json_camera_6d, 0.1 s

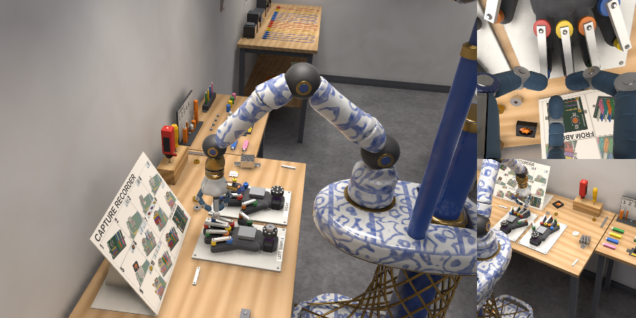R -78 175 1428, -3 85 53, -78 31 -54, 23, tips 0 -20 133, 17 10 133, -17 9 133. Base. Camera 1013, 3 -84 -54
{"arm": {"position": [-0.078, 0.175, 1.428], "rotation": [0.622, 0.429, -0.656, -0.783, 0.311, -0.539], "gripper": 0.023, "thumb": [0.000, -0.020, 0.133], "index": [0.017, 0.010, 0.133], "middle": [-0.017, 0.009, 0.133]}, "base": [0.000, 0.000, 0.000]}

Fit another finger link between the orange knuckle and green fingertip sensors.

{"arm": {"position": [-0.087, 0.192, 1.399], "rotation": [0.484, 0.475, -0.735, -0.875, 0.236, -0.424], "gripper": 0.024, "thumb": [0.000, -0.020, 0.133], "index": [0.017, 0.010, 0.133], "middle": [-0.018, 0.010, 0.133]}, "base": [0.000, 0.000, 0.000]}
